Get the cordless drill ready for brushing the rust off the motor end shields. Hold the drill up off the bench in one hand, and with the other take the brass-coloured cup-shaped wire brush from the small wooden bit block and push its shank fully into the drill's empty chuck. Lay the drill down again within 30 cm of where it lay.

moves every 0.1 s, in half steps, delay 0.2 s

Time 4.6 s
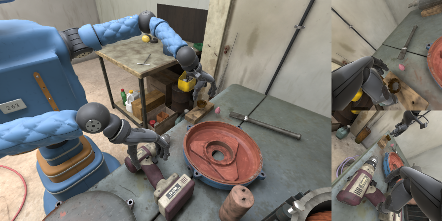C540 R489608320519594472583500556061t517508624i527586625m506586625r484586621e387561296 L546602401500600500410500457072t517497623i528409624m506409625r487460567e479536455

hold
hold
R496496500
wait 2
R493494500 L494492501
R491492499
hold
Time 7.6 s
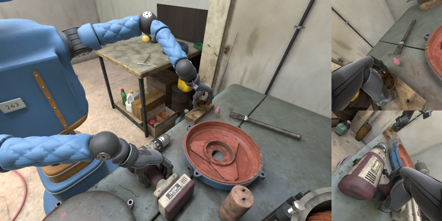C540 R492626315520594472583500556051t517512624i527580625m506580625r484580621e389570304 L546615402500600500410500457051t517487623i527420624m506419624r487460567e480536451

Rt500504500i500495500m500495500r500495500 Lt500496500i500505500m500505500
Rt500504500i500495500m500495500r500495500 Lt500496500i500504500m500505500
Rt500505500i500495500m500495500r500499500 Lt500496500i500504500m500505500
Rt500505500i500495500m500495500 Lt500498500i500501500m500501500r500500499
R494498499t500505500i500495500m500495500r500500499 Lt501481496i499508498m500508497r500500498
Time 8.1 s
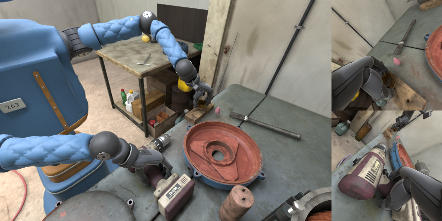C540 R492626315520594472583500556038t517517624i526572625m506572625r485574621e389570304 L546615402500600500410500457038t517482624i526427625m506427625r487460567e480536451

Rt500506500i500495500m500500499 Lt503466489i499516496m500515494r500500497
Rt500506499i500495500m500501499 Lt505458484i498521494m500520492r500500497
Rt500503499i500499499m500498499 Lt505460484r500500497
Rt501518495i499490497m500492498r500498500 Lt505460484i498523493m500522492r500500497
Rt503533488i498481493m500487496r500495499 Lt505460484r500500497
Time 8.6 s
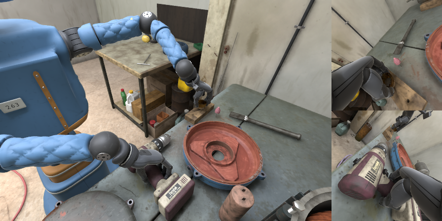C540 R492626315520594472583500557028t517523624i525566625m506570625r485575621e389570304 L546615402500600500410500457033t516478623i526428624m506428624r487460564e480536451

Rt504540482i498477491m500485495r501493499 Lr500500497
Ri498479492
Rt504536484i498481493r501493499 Lr500499497
Rt503529489i499484495m500490496
Rt503525491i499486496m500491497r500494499
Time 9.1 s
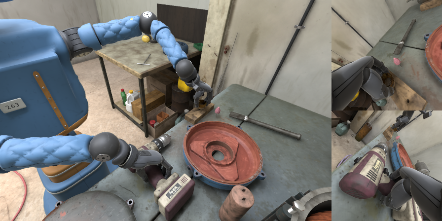C540 R492627315520594472582499557019t517529622i525562623m506566624r485574621e388570304 L546615401500600500410500457033t516478623i526429624m506429624r487460560e480536451

Rt504530489i499484495m500490496r500493499 Lt506459483r500499499
Rt504535486i498482494m500489496
Rt505537484i498480493m500488495r501492499
hold
hold
R496492502r501492498
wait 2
R493480503 L497478501
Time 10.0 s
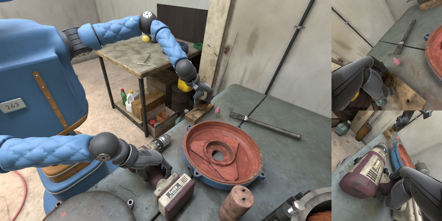C540 R492626315520594472582499557019t517528622i525563623m506566624r485574621e388570304 L546615401500600500410500457032t516478623i526429624m506429624r487458557e480536451

R492468505 L497458501
R493452507 L496446500
R492438509 L493436500
R491426511t504536484i498479492r500494499 L493422500498500499500
R488412511 L490414496496504500500
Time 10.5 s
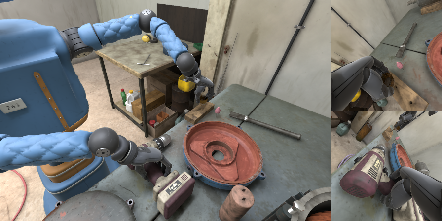C540 R492622315518594471583501556019t517529622i525564624m506566625r485574621e388569302 L546606401500600500410500457032t516478623i526429624m506429624r487458557e479535453

R486408510502498497500 L480434487486510500500
R486416503503496495500e495464481 L468464483476516501500
R483434485507494493500e490470470 L464482478469520500500
R481444470510492492500e477480462 L465488476468520502500
R478456456511490490500e474490458 L465490476468520502500
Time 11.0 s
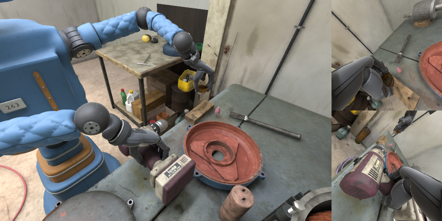C540 R490604317520594473581500558019t516529622i525564624m506566625r485575621e387559297 L541591398499599486406494466032t516478623i526429624m506429624r487458557e475533461

R480466452510488487500e473496460 L464490475469520500500
R481472451510488487500e474506465 L465490476469520500500
R480476452512488489500e479516473 L465490476468520502500
R480478460511488490500e481518481 L465492476468520502500
R484480469508490491500e489514488 L465492476469520500500
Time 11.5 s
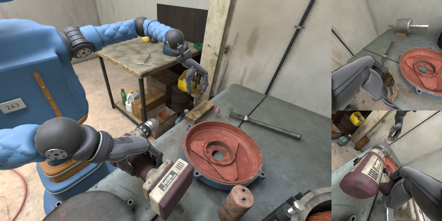C540 R486597305530594483574489566019t516529622i525563623m506566625r485575621e380557286 L533589390493590458402486488032t516478623i526429624m506429624r487458557e469545474

R489482484e496506495 L466490479469520500500
R493484496504500498500e497502501 L465490476468520502500
Re502500504 L466492474467520501500
R495484504 L465494476469520500500
L465492476469520500500
